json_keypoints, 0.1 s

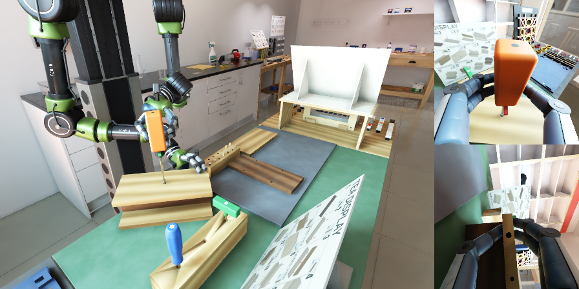R 496 -73 95, 99 -16 0, 0 0 100, 8, tips 0 -9 144, 12 16 146, -12 15 146. L 447 -188 269, 68 -63 -39, -68 -74 0, 35, tips 0 28 145, 12 -24 144, -12 -24 144. Base. Camera 932 -538 534, -55 70 -46, 79 61 -1
{"right": {"points": [377.9, -54.5, 95.1, 496.3, -73.5, 81.0, 496.4, -73.5, 108.9], "thumb": [0.0, -9.4, 144.1], "index": [11.5, 15.6, 145.8], "middle": [-11.5, 15.5, 145.8]}, "left": {"points": [365.3, -112.6, 314.8, 428.0, -207.9, 268.6, 465.2, -167.5, 268.6], "thumb": [0.0, 28.0, 145.3], "index": [11.5, -24.2, 144.2], "middle": [-11.5, -23.7, 143.8]}, "base": [0.0, 0.0, 0.000]}

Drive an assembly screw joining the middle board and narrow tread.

{"right": {"points": [377.6, -54.9, 94.9, 496.1, -74.0, 84.3, 496.2, -74.0, 104.3], "thumb": [0.0, 25.7, 119.9], "index": [11.5, -19.2, 125.8], "middle": [-11.5, -19.3, 125.0]}, "left": {"points": [367.3, -110.6, 310.3, 433.2, -201.3, 263.1, 460.6, -172.5, 262.9], "thumb": [0.0, -15.9, 120.3], "index": [11.5, 7.8, 131.6], "middle": [-11.5, 6.4, 131.7]}, "base": [-0.1, 0.0, 0.000]}
